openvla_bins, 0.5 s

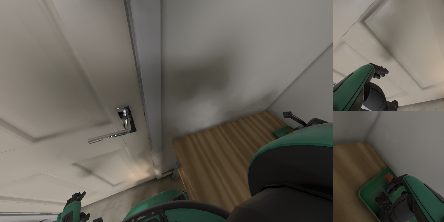R 674 155 605, 1 73 69, 83 -39 40, 48, tips 15 15 124, 24 78 125, 6 79 126, -10 40 66, -21 39 60. L -370 441 507, -14 56 82, 56 73 -40, 77, tips 15 -13 124, 21 -106 124, 4 -106 126, -13 -107 121, -21 -38 54. Base. Head -20 42. Camera 1329, 3 -68 -74

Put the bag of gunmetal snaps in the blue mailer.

128 128 128 128 128 128 83 128 133 128 128 123 128 128 121 128 128 128 128 128 128 128 128 128 128 128 128 128 206 128 128 128 128 128 128 128 128 128 128 128 128 128 128 128 128 128 128 128 128
